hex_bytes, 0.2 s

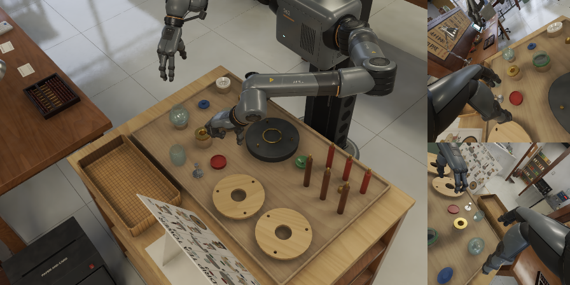R -210 902 1135, -1 100 0, -42 0 -91, 96, tips 17 -13 122, 29 106 123, 6 107 125, -13 40 67. L -48 1004 892, -1 100 0, 86 1 -51, 74, tips 17 -2 124, 28 -91 125, 6 -93 125, -13 -40 66. Base. Camera 1173, -7 75 65, 100 9 0

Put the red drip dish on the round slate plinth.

8008008008008008000008008008008008008008008008008008008007C972CA028087FD8B768A80079F8027FD8297F98008317F9800800800800800800
